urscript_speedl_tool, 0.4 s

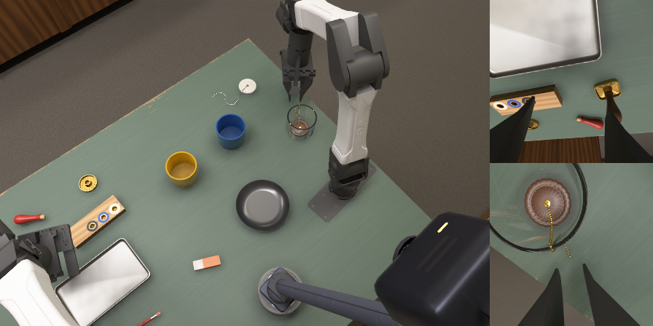R 130 967 630, -1 99 -16, -100 -1 0, 25. L -393 900 159, -16 93 33, -96 -6 -28, 75. Camera 1008, 0 91 41, 100 0 0

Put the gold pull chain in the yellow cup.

speedl(in_tool([0.008, -0.002, 0.023, 0.02, 0.02, -0.01]), a=5) # right
rq_move(181) # right
speedl(in_tool([0.000, 0.000, 0.000, 0.00, 0.00, 0.00]), a=5) # left
rq_move(0) # left
